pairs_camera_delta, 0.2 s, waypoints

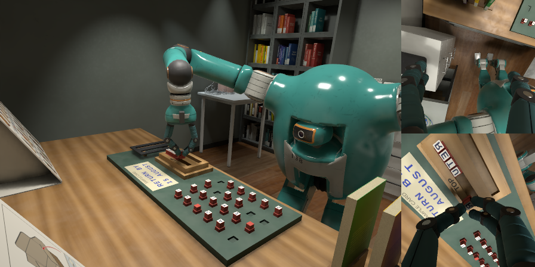R -58 52 810, 0 95 33, 99 -5 14, 4, tips 0 -11 145, 12 13 146, -12 8 145. L 469 -68 485, -5 95 29, -77 -22 60, 126, tips 0 75 145, 12 -74 147, -12 -74 147. Base. Camera 376, 4 -96 -29

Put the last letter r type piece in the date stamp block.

R: position x=-10 y=-4 z=+23 rotation rx=+0.1 ry=+0.4 rz=+0.1 grip=-4 thumb thumb_x=+0 thumb_y=+4 thumb_z=-2 index index_x=+0 index_y=-6 index_z=-2 middle middle_x=+0 middle_y=+0 middle_z=+0 | L: position x=+0 y=+0 z=+0 rotation rx=-0.3 ry=-0.4 rz=-0.5 | base forward=+0 left=+0 turn_left=+0.0
